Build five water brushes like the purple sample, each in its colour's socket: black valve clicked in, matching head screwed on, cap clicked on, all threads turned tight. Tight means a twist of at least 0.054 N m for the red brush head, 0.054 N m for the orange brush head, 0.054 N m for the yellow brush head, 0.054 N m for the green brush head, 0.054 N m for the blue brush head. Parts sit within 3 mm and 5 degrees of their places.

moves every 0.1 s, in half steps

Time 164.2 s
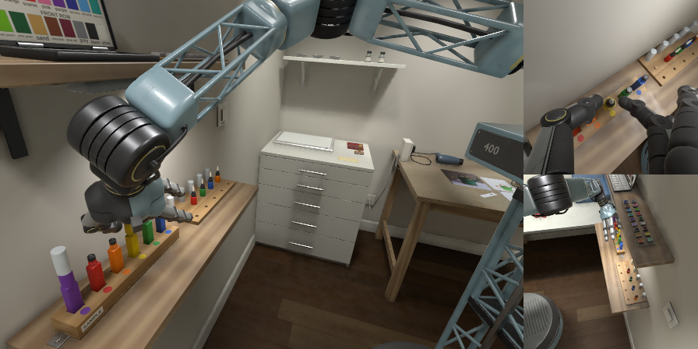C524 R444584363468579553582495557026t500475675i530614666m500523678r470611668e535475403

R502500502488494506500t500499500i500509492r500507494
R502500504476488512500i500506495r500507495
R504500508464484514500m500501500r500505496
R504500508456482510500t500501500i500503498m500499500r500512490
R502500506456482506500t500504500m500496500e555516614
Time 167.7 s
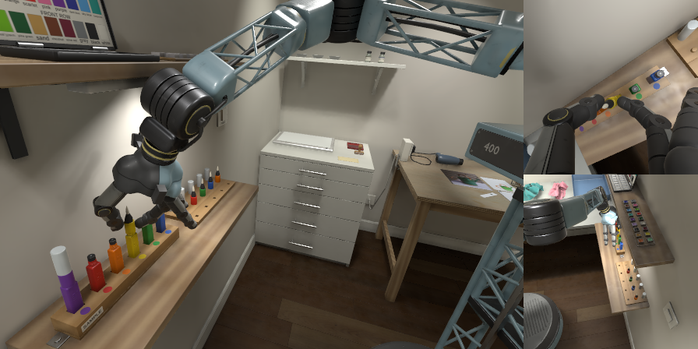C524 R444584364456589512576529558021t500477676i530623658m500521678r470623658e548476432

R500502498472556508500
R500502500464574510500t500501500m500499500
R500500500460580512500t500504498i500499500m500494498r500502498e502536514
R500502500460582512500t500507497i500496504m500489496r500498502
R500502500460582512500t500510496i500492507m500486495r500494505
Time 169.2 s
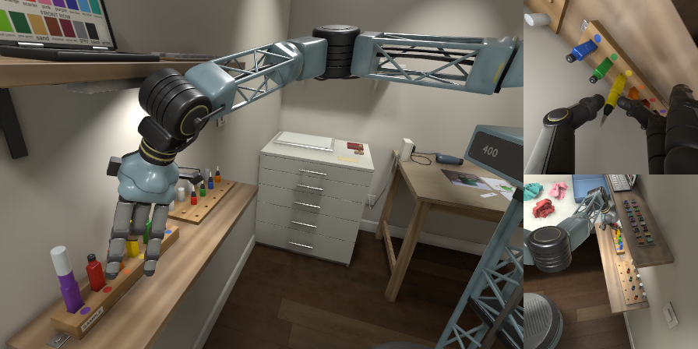C524 R444584363457589513543533416021t500477676i530609670m500521677r470610669e550498439

R502500498538422490500t500497500m500503500e496460492
R500500500540418488500
R500500500540418488500m500501500
R500500500540418488500m500499500r500503498e496462488
R500498500540418488500t500499500i500505496m500500501r500505496
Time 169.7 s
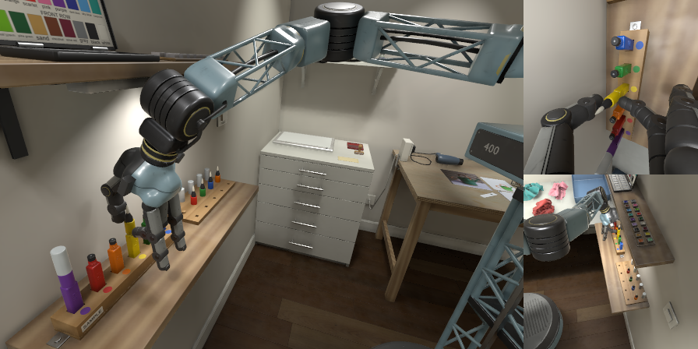C524 R444584363456589513586546479025t500475676i530609670m500523677r470611668e549487436

R500498502540420488500i500512491r500505496
R500500500540420488500t500499500i500511492m500501500r500505496e498464488
R502500500540420488500i500515488m500499500r500512490
R500500500536426488500t500503500m500496500r500513489
R500498502530436490500t500505500m500495500
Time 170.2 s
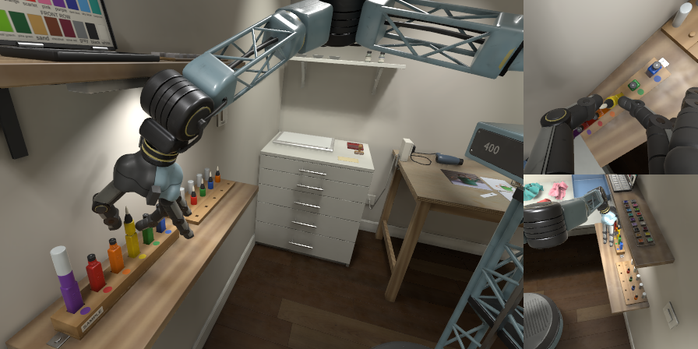C524 R444585363456589513581534547026t500474676i530623659m500523678r470617663e548478432

R500498500520458494500m500495500
R502498500510480498500t500504500m500496500
Rt500501500m500496499
R500500500t500504498i500497502m500491496r500502498
Rt500508497i500493506m500486494r500497502
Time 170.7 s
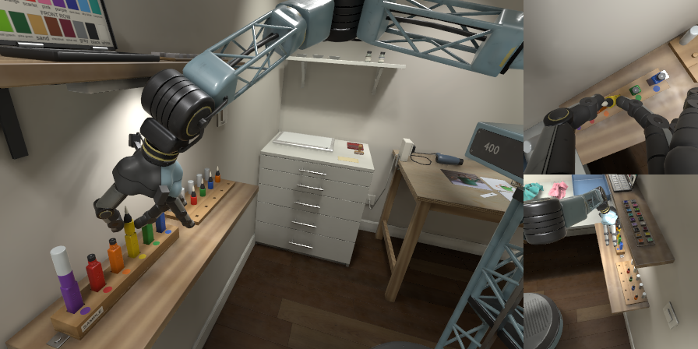C524 R444584363455589512571527565019t500478676i530624658m500519678r470620661e548475431

Ri500492506m500486494r500494505
Rt500509497i500492506m500486495r500493505
R500500500498502500500i500492506r500495503e500506502
R500500500490518500500i500492505r500496503e502516508
R498500500480540504500i500492505r500494504
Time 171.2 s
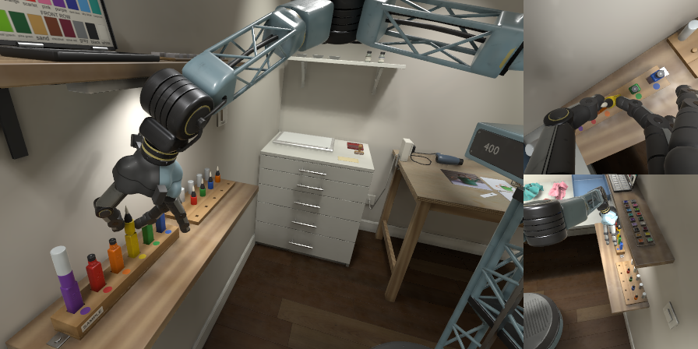C524 R444585364457589512576529558017t500478675i530610668m500518677r470610669e548477432

R498500500470560508500i500492505r500493504
R498500500464572510500i500492505r500498501
R500500500460580512500i500492505m500487496r500498501e504534516
R498500500460582514500i500492504r500497502
R498502500460582514500e506540518
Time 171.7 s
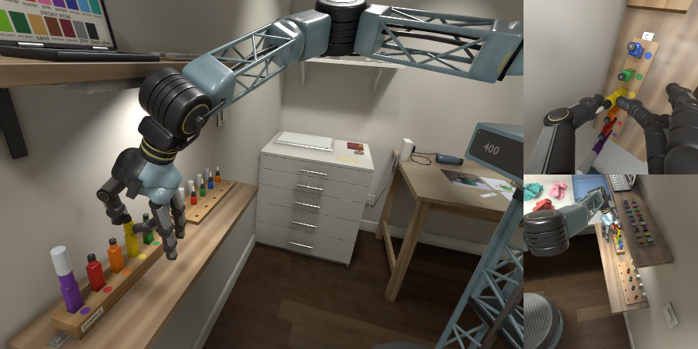C524 R444584364457589512590544497018t500477676i530600674m500518677r470604672e549484435

R498502498460580514500
R500502500460580512500i500497501r500499500e504546514
R500502500460582512500
R498502500460582514500
R498502500462578514500t500507497m500491497r500499500e504548510
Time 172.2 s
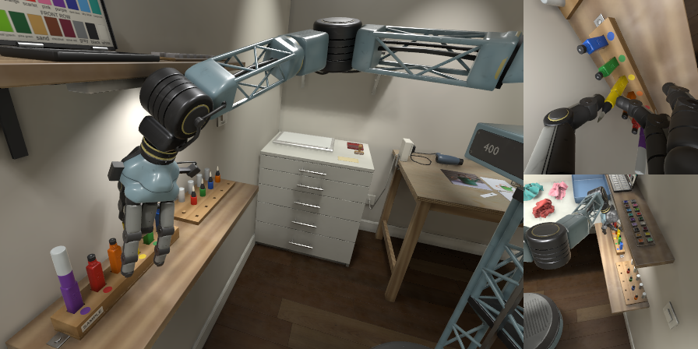C524 R444584363456589512556537426018t500478676i530595676m500518678r470601674e550494438

R500502500468568510500t500501500i500501500m500498500r500500501
R500502500478546506500t500499500m500501500
R500502500498504502500t500498501
R500500500518464496500t500498500m500501499r500499500
R500498502532436492500t500498500m500501500r500499500
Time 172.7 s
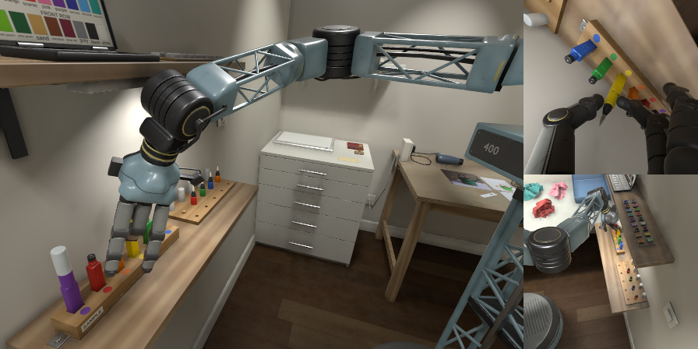C524 R444585364456589512537530412021t500476676i530596676m500520678r470601674e551498439

R500498500538424488500t500496500m500504500
R500500500540418488500t500496500e496460490
R500500500540418488500r500499500
R500500500540418488500t500499500i500513493r500511493
R500498500540418488500t500501500i500517490m500501500r500522486
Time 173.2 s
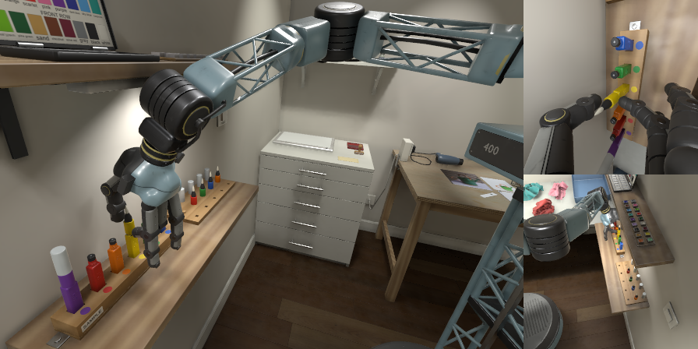C524 R444585363456589512586545478029t500472676i530602673m500524678r470595678e549487436

R502500500540420488500i500516490r500522486e496464486
R500498500540420488500i500516489r500523484
R500500500538420488500i500514489r500516488
R500498500536426488500t500504499m500497500r500515488e498472488
R502500500530436490500t500506499m500496500
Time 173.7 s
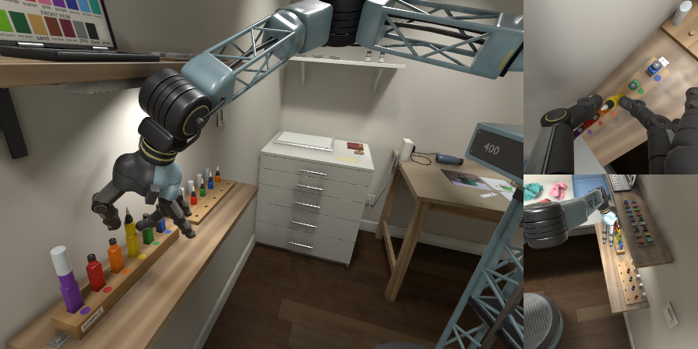C524 R444585363457589512580532551026t500474676i530623658m500523678r470622659e548478432

R500500500514470496500t500506500m500496500
R500500500494514502500m500496500
R500500500476550506500t500501500m500499500
R500500500466570510500t500503499i500497503m500493498r500498501e504532516
R500500500460580512500t500507497i500494505m500488496r500494505
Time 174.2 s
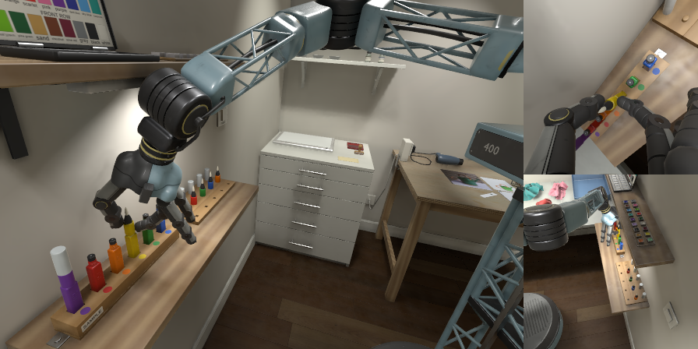C524 R444585364457589512589540524019t500478676i530623658m500520678r470623658e549480433

R500502498460582512500t500509496i500493506m500486494r500492506
R498500500460582512500t500510496i500492506m500486495r500492506
R500500498460580514500i500492506r500492506e504538514
R500500500460580514500i500492506r500492505
R500500500460580512500i500492505r500492505e506548516
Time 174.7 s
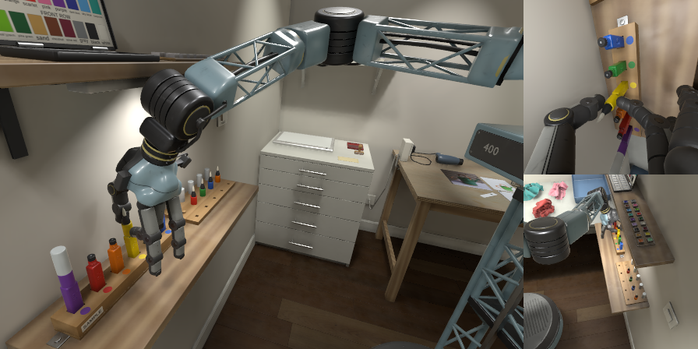C524 R444585363456589511577544454018t500479676i530613666m500519677r470613666e550489437

R498500500460582512500i500492505r500492505
R498502500462580512500t500507498i500495503m500489497r500495503
R500500500468570512500t500502499i500502499m500497499r500501500
R500500500476554508500t500499500i500505497m500501500r500505497
R500500500494512502500t500498501
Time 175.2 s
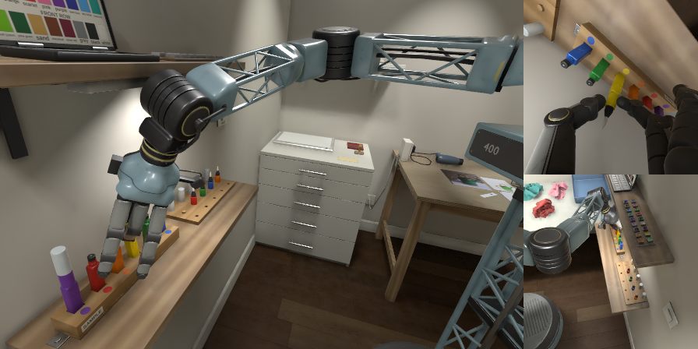C524 R444585363456589512526525407018t500479675i530610668m500520677r470609669e551499439

R500500500514470496500m500501500e500492500
R500500500530440492500t500497500m500501500
R500502500536426490500t500497500m500502500
R500500500540420488500t500497500m500502500
R500498500540418488500m500502500
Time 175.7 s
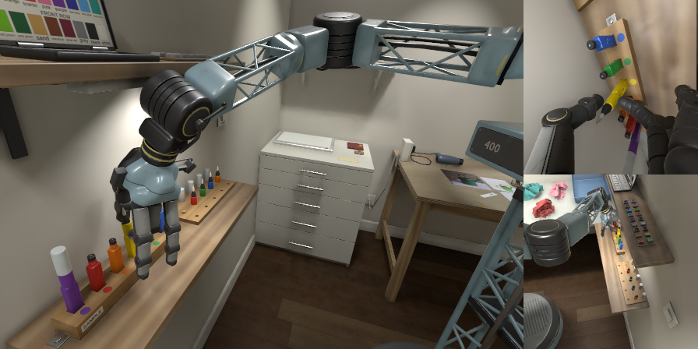C524 R444585363456589512572543446024t500475676i530611667m500523678r470611667e550491438

R500498500540418488500i500501499r500501499e496460486
R500500502540418488500t500499500i500507495r500507495
R500500500540420488500t500499500i500510493r500510493
R500496500538420488500t500499500i500510493r500510493e496464486
R502500498538418488500t500499500i500507494m500501500r500507494
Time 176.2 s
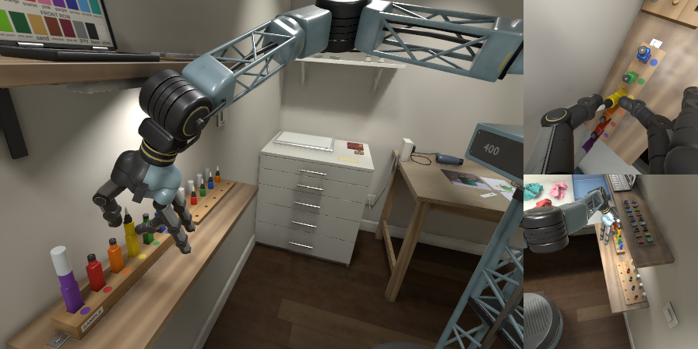C524 R444585363457589512589540522027t500474676i530622660m500524678r470622660e549481434

R500498502538424488500t500504500i500504496m500498501r500504496
R500500500532434490500t500505500m500496501e496476486
R500500500518462494500t500505500m500496500r500502498
R500500500496504500500t500504500m500494500
R500500500478544506500t500503499i500504496m500494498r500499501
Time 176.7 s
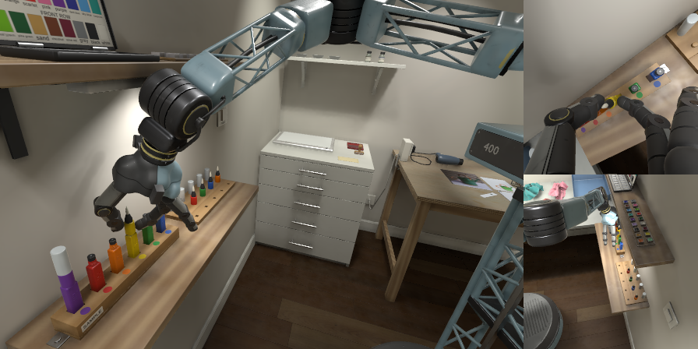C524 R444585364457589512577530557020t500478676i530620661m500521679r470624657e548477432

R500500498468568510500t500506498i500501499m500489496r500496504e502532514
R500500500462578512500t500509496i500497503m500485494r500493506
R500500502460582512500t500510496i500494505r500492506
R500500500460582512500t500511496i500493505m500485495r500492506
R498500496460582514500i500493505r500492506e504540514
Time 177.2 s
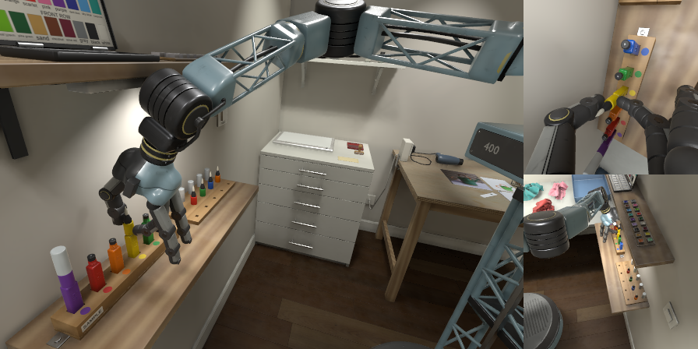C524 R444585363457590512587544479019t500478676i530612667m500520678r470615664e549484435

R498500498460582514500r500492505
R498500502460580514500i500495503r500492505
R498500502462580512500r500492505
R500502500462580512500t500509497m500487496r500494504e504546510
R500500498466572512500t500503499i500501499m500495499r500499500
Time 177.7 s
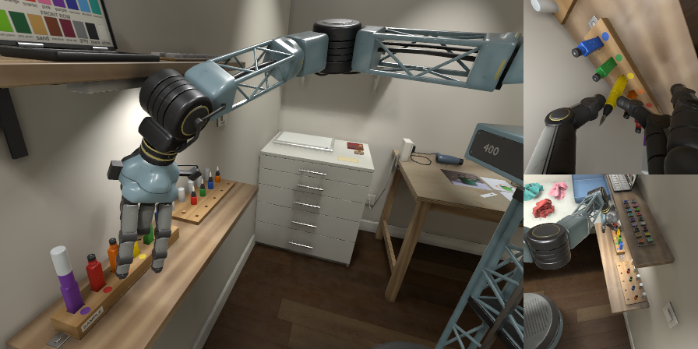C524 R444585363456589512544532416017t500480676i530606671m500519678r470604672e550495438

R500502500472560510500t500499500i500503498m500501500r500504497
R500498500490522504500t500498500
R500500500510478498500t500497500
R500500500528444492500m500501499
R500500500536428490500t500497500m500502499e496464492
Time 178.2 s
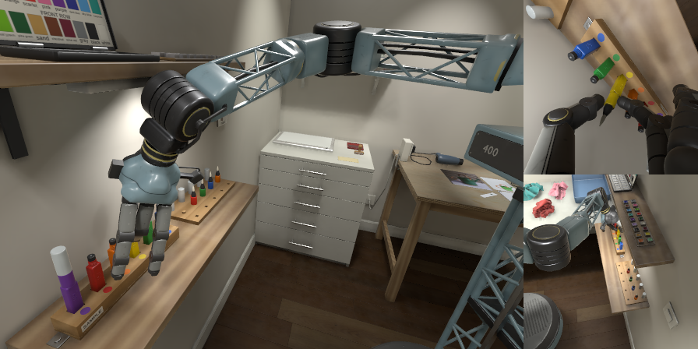C524 R444585364456589512549535420022t500477676i530609669m500522678r470608669e550496439

R500500500540420488500t500496500m500504500
R500500500540418488500
R500498500540418488500i500502499r500503499
R500498500540418488500i500509494m500500501r500508495e496466488
R500500500540420488500i500511491r500512492
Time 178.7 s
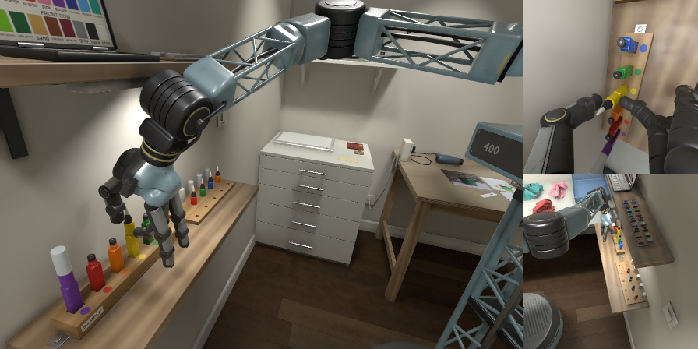C524 R444585363456589512588545488029t500473676i530614666m500525678r470613666e549485436

R500500502538420488500i500509492r500511492
R500500500538420488500r500508493
R502498500538422488500t500503500i500508493m500497500r500505496e496472486
R500498500534432490500t500505500m500494499
R500500500526448492500t500505500m500494499
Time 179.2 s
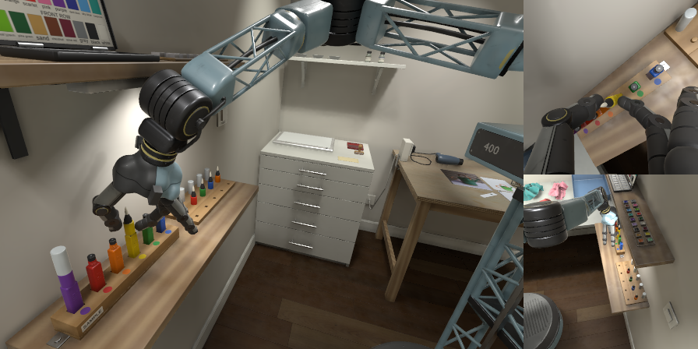C524 R444585364456589512577530557022t500476676i530620661m500521678r470625657e548478432

R500500500514472496500t500505500m500495500
R500500498504490498500t500502499m500497499
R500500500t500505498i500501499m500491497r500497503
Rt500508497i500497503m500486494r500493506
Ri500493506m500486494r500492506
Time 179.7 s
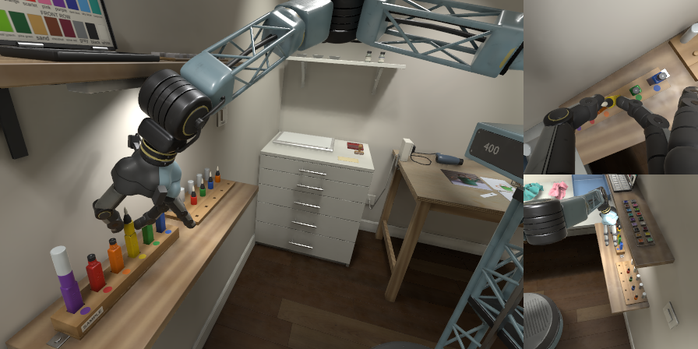C524 R444585364457589512572526564017t500478676i530619662m500518677r470621661e548476431

R502498500492516502500t500509497i500492506m500486495r500492506
R504498500484536506500i500492506r500492506
R504500500474556510500i500494504r500492505
R502500498466570512500i500494504r500492505e504532516
R500500500460580512500r500492505
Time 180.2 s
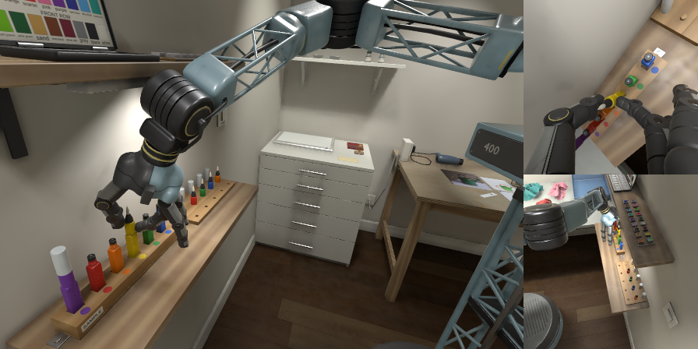C524 R445585363457589513589540523018t500478676i530608670m500518677r470608669e549479433

R498500500458582512500i500495503r500492505
R498500500460582514500r500492505
R498500498460582514500i500496502r500492504e504544516
R498502500460582512500
R498502500460580512500t500510496i500497502r500496502
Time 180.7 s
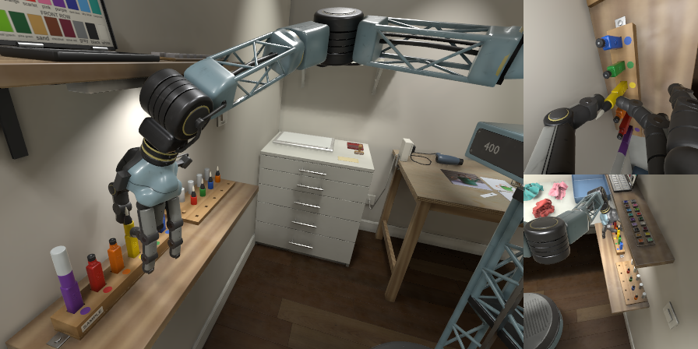C524 R445585363457589512576543452018t500477676i530603673m500519677r470598675e549489437

R498500500462580514500i500496502r500496502
R500500500462578514500t500507498i500497501m500490497r500498501
R500500500466570512500t500502499i500500499m500497499r500501500e504542508
R500502500476550508500t500499500i500503498m500501500r500502499
R500500500496508502500t500498501
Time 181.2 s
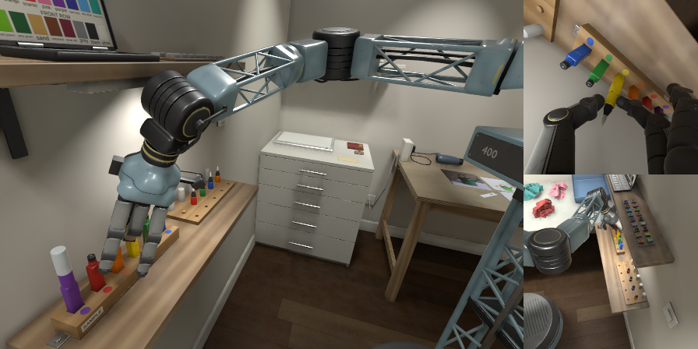C524 R444585363456589512526525407019t500477676i530602673m500520678r470597676e551499439

R500498500516468496500t500498500m500501500
R502500500532438490500t500498500i500501500m500501500
R500500500538424488500t500496500m500503500
R500500500540418488500e494458488
R500500500540418488500
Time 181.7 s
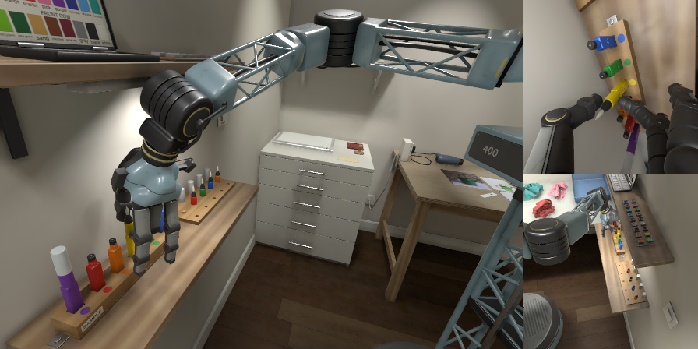C524 R444585363456589512573543447026t500473676i530603673m500523678r470597675e550490437

R500500500540418488500t500499500i500509494m500502500r500512493
R500500500540420488500i500514491r500517490e496468488
R500498500538420488500i500514490r500516490
R500498502538420488500i500512490r500515490
R500500500540418488500i500506495r500512491
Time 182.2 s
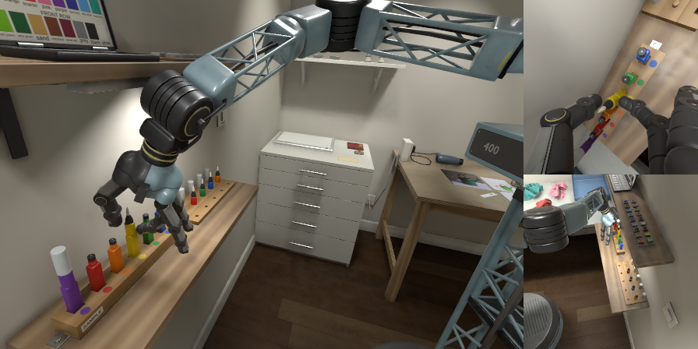C524 R444585364456589512589540524028t500473676i530616664m500524678r470618663e549481434

R500500498538424490500t500504500i500509492m500497500r500509492
R500498500532436490500t500506500i500508493m500495500e498476488
Rr500502498
R502500500494508500500t500506500m500495500
R500500498476546508500t500503499i500503497m500496499
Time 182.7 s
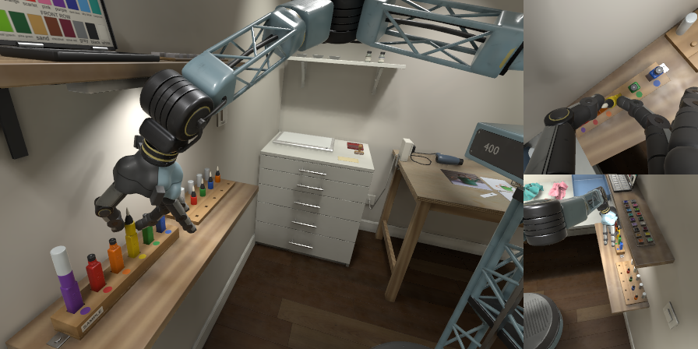C524 R444585364456589512577530556020t500478676i530622660m500520678r470621660e548476432

R500500500466570510500t500506498i500499500m500491497r500501499
R500502500462580512500t500509496i500495504m500485494r500496504e502536514
R500502500460582512500i500493506r500492506
R500500500460582512500t500511496i500494505m500485495r500491507
R498500500460580512500i500495503r500492506e504542516
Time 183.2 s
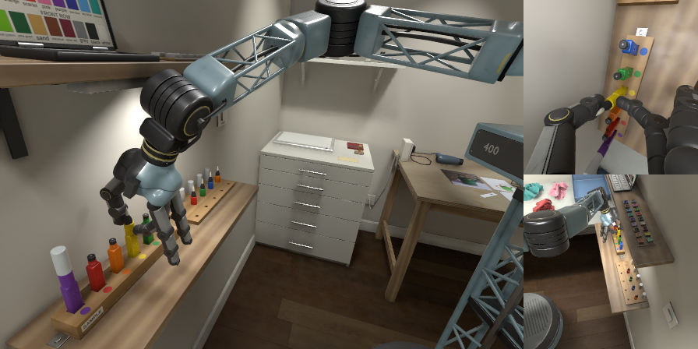C524 R445585364457589512587545478018t500478676i530612667m500519677r470614666e549484435

R498502498460580512500i500496503r500492505
R498500500460582514500i500498501r500495503
R500502502460582514500i500501499r500496502
R500502500462580512500t500509497m500488496r500497502e504546510
R500500500466572510500t500503499i500500501m500496499r500499501
